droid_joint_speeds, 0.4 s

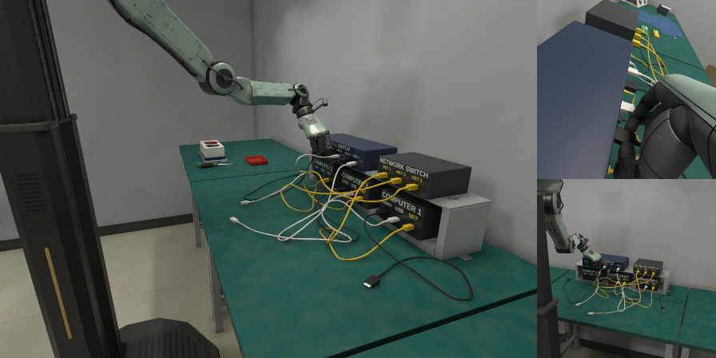R joints -18 41 45 -39 -92 124, 737 67 949, 27 -3 -96, -16 -99 -1, 5, tips 20 39 129, 24 72 131, 8 54 76, -14 52 67. Torso joints 794. Base. Camera 206 -923 1211, 28 91 -30, 95 -30 -2

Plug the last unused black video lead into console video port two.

[0.00, 0.07, -0.14, 0.00, 0.05, 0.11, 1.00, -0.003, 0.000, 0.000, 0.000, 0.000, 0.000, 0.000, 0.000, 0.000, 0.000, 0.000, 0.000, 0.000, 0.000, 0.000, 0.000]
